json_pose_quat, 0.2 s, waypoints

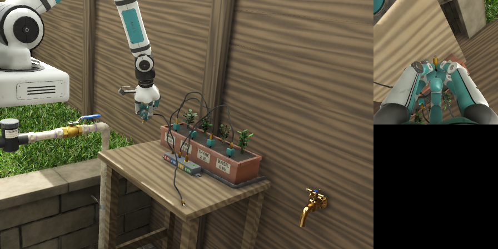R 611 122 985, 29 18 -94, 96 -7 28, 14, tips 0 -16 148, 15 -5 148, 6 4 142, 13 -17 93, -5 -5 143. Camera -270 -1042 1432, 65 69 -31, 75 -66 10
{"arm": {"position": [0.611, 0.122, 0.985], "rotation": [0.037, 0.711, 0.681, 0.170], "gripper": 0.014, "thumb": [0.000, -0.016, 0.148], "index": [0.015, -0.005, 0.148], "middle": [0.006, 0.004, 0.142], "ring": [0.013, -0.017, 0.093], "little": [-0.005, -0.005, 0.143]}}

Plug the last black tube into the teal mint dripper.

{"arm": {"position": [0.634, 0.106, 0.992], "rotation": [0.094, 0.669, 0.716, 0.173], "gripper": 0.015, "thumb": [0.000, -0.014, 0.147], "index": [0.013, -0.004, 0.147], "middle": [-0.007, -0.010, 0.128], "ring": [0.013, -0.017, 0.094], "little": [0.012, 0.004, 0.128]}}
